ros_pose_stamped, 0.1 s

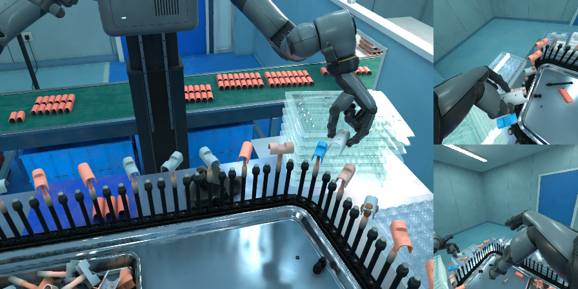R 612 -130 602, 5 75 -66, 90 25 35, 96, tips 17 -13 122, 29 106 123, 6 107 125, -18 107 121. L 638 366 287, 15 -35 -92, -53 -82 23, 12, tips 17 -26 124, 25 -66 125, 6 -45 64, -14 -43 56. Camera 1193 -29 743, -78 16 -61, 21 98 0
right_pose: {position: {x: 0.6124, y: -0.1305, z: 0.6021}, orientation: {x: -0.494, y: -0.766, z: -0.359, w: 0.202}}
right_gripper: {position: 0.0960}
right_thumb: {thumb_x: 0.0168, thumb_y: -0.0127, thumb_z: 0.1219}
right_index: {index_x: 0.0291, index_y: 0.1059, index_z: 0.1235}
right_middle: {middle_x: 0.0056, middle_y: 0.1070, middle_z: 0.1246}
right_ring: {ring_x: -0.0180, ring_y: 0.1068, ring_z: 0.1211}
left_pose: {position: {x: 0.6376, y: 0.3662, z: 0.2871}, orientation: {x: 0.946, y: -0.258, z: 0.119, w: 0.155}}
left_gripper: {position: 0.0125}
left_thumb: {thumb_x: 0.0166, thumb_y: -0.0265, thumb_z: 0.1235}
left_index: {index_x: 0.0252, index_y: -0.0659, index_z: 0.1247}
left_middle: {middle_x: 0.0056, middle_y: -0.0450, middle_z: 0.0638}
left_ring: {ring_x: -0.0136, ring_y: -0.0430, ring_z: 0.0561}

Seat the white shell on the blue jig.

right_pose: {position: {x: 0.6125, y: -0.1309, z: 0.6020}, orientation: {x: -0.495, y: -0.765, z: -0.360, w: 0.202}}
left_pose: {position: {x: 0.6294, y: 0.3826, z: 0.2799}, orientation: {x: 0.956, y: -0.221, z: 0.125, w: 0.150}}
left_gripper: {position: 0.0000}
left_thumb: {thumb_x: 0.0177, thumb_y: -0.0342, thumb_z: 0.1217}
left_index: {index_x: 0.0253, index_y: -0.0583, index_z: 0.1228}
left_middle: {middle_x: 0.0056, middle_y: -0.0451, middle_z: 0.0639}
left_ring: {ring_x: -0.0135, ring_y: -0.0430, ring_z: 0.0560}
